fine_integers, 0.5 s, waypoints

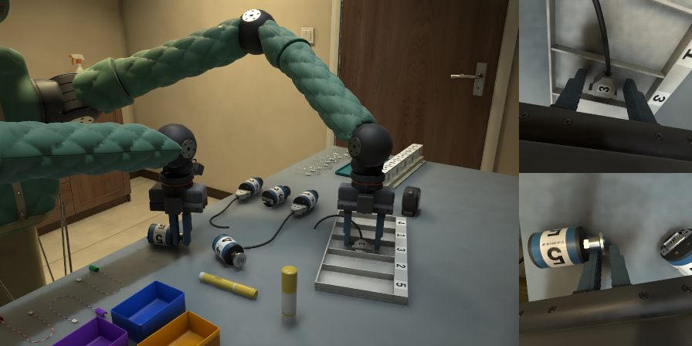R 578 259 828, 0 1 -100, 77 64 0, 13. L 848 535 823, 5 -9 -100, 85 52 0, 52. Camera 1300 -181 1265, -69 64 -33, 68 73 -1
57799,25933,82768,-13336,-28395,-68,1322,84847,53518,82260,14953,26664,-783,5169

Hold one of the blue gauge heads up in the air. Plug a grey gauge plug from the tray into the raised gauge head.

57734,25968,82629,-13329,-28400,-80,205,84906,53450,82100,14947,26651,-805,1169
